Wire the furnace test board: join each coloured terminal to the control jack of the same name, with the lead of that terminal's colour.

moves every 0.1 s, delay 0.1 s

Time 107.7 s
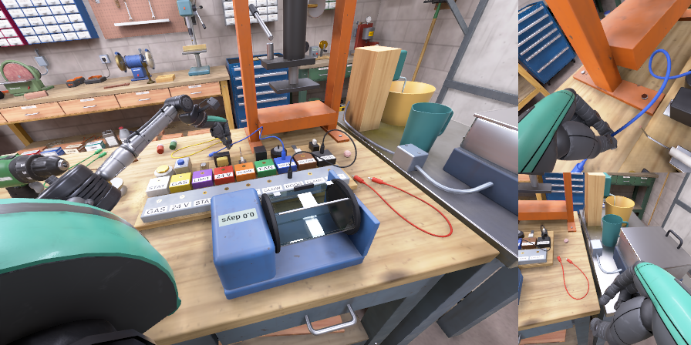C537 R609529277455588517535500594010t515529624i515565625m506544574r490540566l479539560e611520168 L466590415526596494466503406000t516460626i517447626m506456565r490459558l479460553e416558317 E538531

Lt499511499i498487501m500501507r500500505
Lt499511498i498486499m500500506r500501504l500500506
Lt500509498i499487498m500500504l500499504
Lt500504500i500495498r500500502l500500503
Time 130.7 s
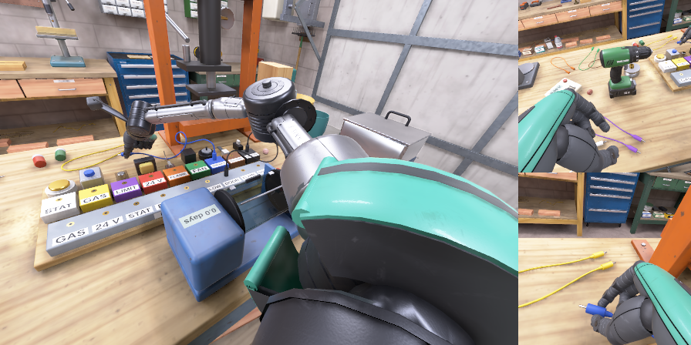C535 R405589395456590497486496599003t516533624i516558625m507544566r490541559l479541553e511529346 L383532205534588534571500429010t515471624i515435625m506457574r490460566l478461560e426547125 E438531

R495458520503499484500i501496499
R506453516503499482500i501495498e475482486
R519454511503499482500e487479490
R532461506503498482500t500504499i500496499m500500499r500501500e505479496
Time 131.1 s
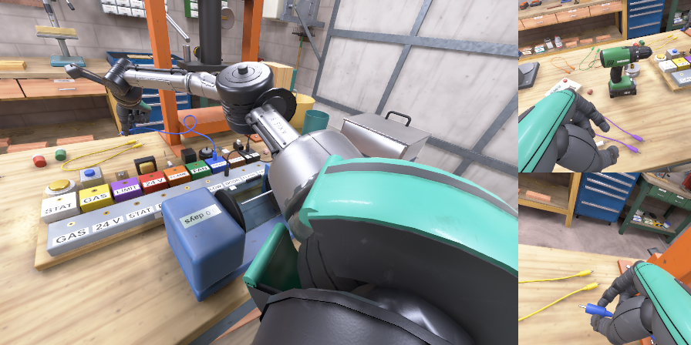C535 R408569403481598500483497599003t517533624i516558625m507544567r490541559l479541553e499521340 L383532205534588534571500429010t515471624i515435625m506457574r490460566l478461560e427547125 E438531

R542471502503498482500t500505498i500495499
R548483499503499482500t500507498i501494498r500501499
R551493497503499482500t500508498i501492498m500500498l500500499
R552500495503499482500t500509497i501491497r499501498l500501498
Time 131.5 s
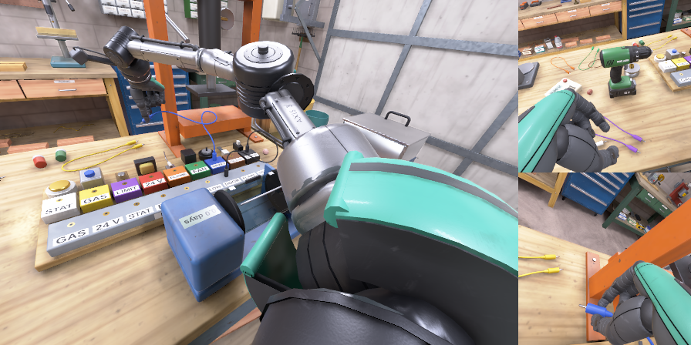C535 R425561403504600504481497598002t516534624i516558625m507544566r490542558l479541553e505516341 L383533205534588534571500429010t515471624i515435625m506457574r490460566l478461560e427547125 E438531

R552504494503499483500t501510497i502490497m500501498e536503509
R552507494503498483500m500501498r500501498e535512510
R553507494503498483500e535513508
R553507494504499484500e535510505
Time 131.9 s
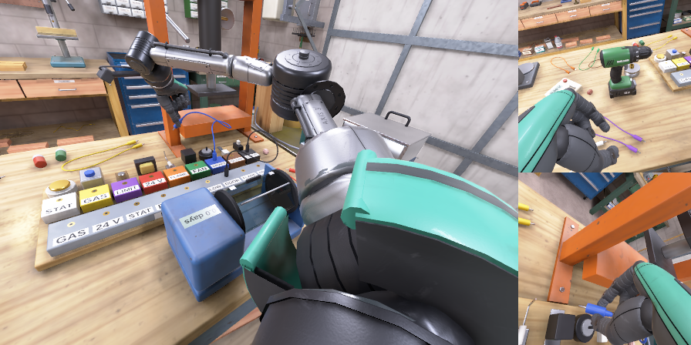C535 R452562400531595510477497597002t517534624i516558625m507545563r490543556l478542551e525518346 L383532205534588534571500429010t515471624i515435625m506457574r490460566l478461560e427547125 E438531

R552506494504499484500e533510503
R552508494503499483500e533516502
R552508494504499483500
R553507494504498484500
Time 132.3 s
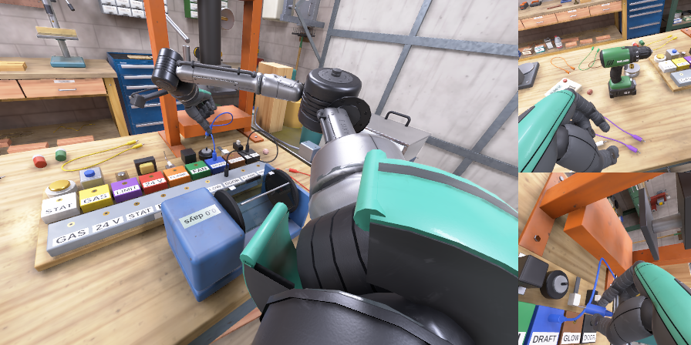C535 R475564398552584516475497597002t517534624i516558625m507545563r490543556l478542551e539524347 L383533205534588534571500429010t515471624i515435625m506457574r490460566l478461560e427547125 E438531

R553507494504498484500
R552508493504499484500
R550508493504499484500
R545511493504499486500
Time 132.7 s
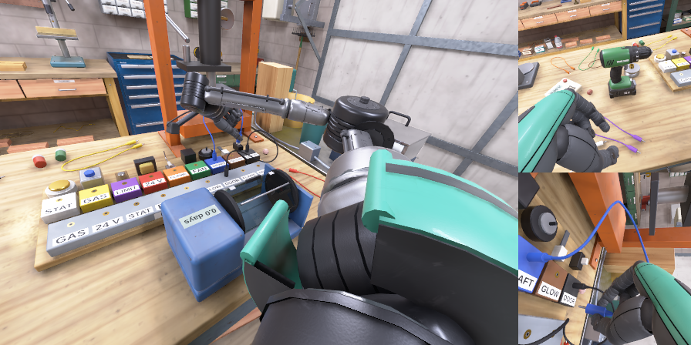C535 R498567396569569522472498596002t517534624i517558625m507545563r490543556l478542551e555534344 L383532205534588534571500429010t515471624i515435625m506457574r490460566l478461560e427547125 E438531

R538514494504499488500
R523519496502500492500t501508498i501492497
R508523498t501504498i500495498
R500523500500500499500t501503499i500496499m500499501r500499501l500499501
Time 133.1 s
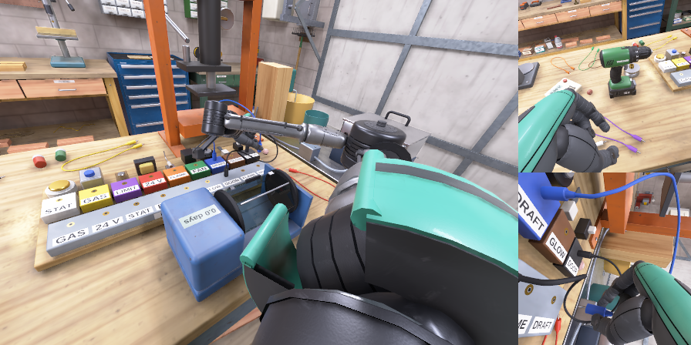C535 R509574394577559525471498596003t517534624i516558625m507545563r490543556l478542551e562541341 L383532205534588534571500429010t515471624i515435625m506457574r490460566l478461560e426547125 E438531

R499520500t501504499m500499502r500499502
R500512500t499504499m500499503l501499502
Ri501495498r500499502
hold
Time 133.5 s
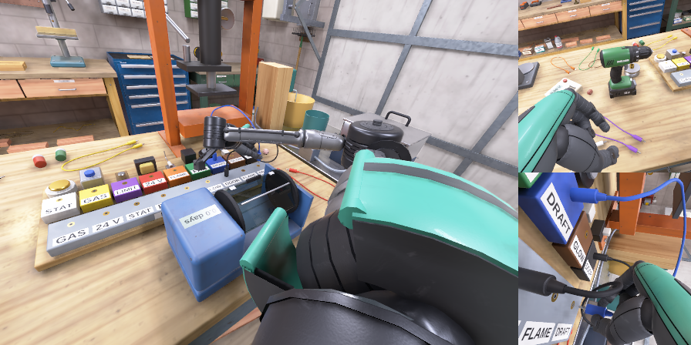C535 R509580394577559525471498596003t516533624i516558625m507544566r490542558l479541553e562541341 L383533205534588534571500429010t515471624i515435625m506457574r490460566l478461560e427547125 E438531

hold
hold
hold
R500500500
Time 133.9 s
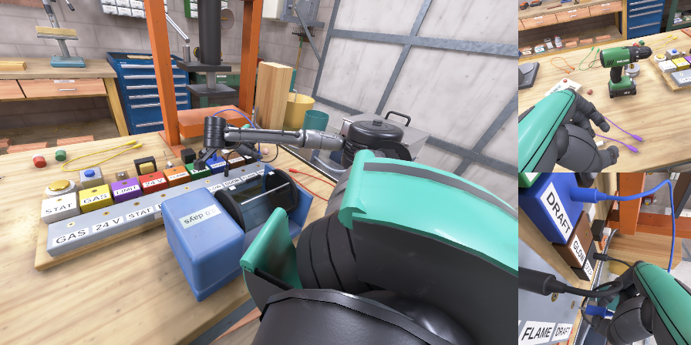C535 R509580394577559525471498596003t516533624i516558625m507544566r490541559l479540553e562541341 L383533205534588534571500429010t515471624i515435625m506457574r490460566l478461560e427547125 E438531

hold
hold
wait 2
R500500500501500502500
R501500500502500504500
